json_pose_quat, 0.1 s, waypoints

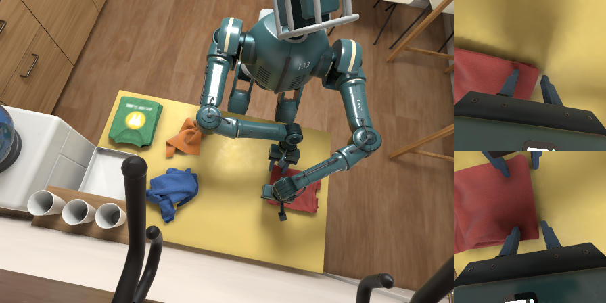R 420 71 796, 38 0 -93, -1 -100 0, 44. L 542 64 790, 0 1 -100, -1 -100 -1, 45. Base. Camera 735 -144 1796, -33 0 -94, -17 98 6
{"right": {"position": [0.420, 0.071, 0.796], "rotation": [0.001, 0.981, -0.005, 0.193], "gripper": 0.044}, "left": {"position": [0.542, 0.064, 0.790], "rotation": [0.003, -1.000, 0.007, 0.001], "gripper": 0.045}, "base": [0.000, 0.000, 0.000]}

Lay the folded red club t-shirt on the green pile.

{"right": {"position": [0.420, 0.071, 0.786], "rotation": [-0.002, 0.982, -0.006, 0.191]}, "left": {"position": [0.542, 0.064, 0.780], "rotation": [0.002, -1.000, 0.007, -0.002]}}
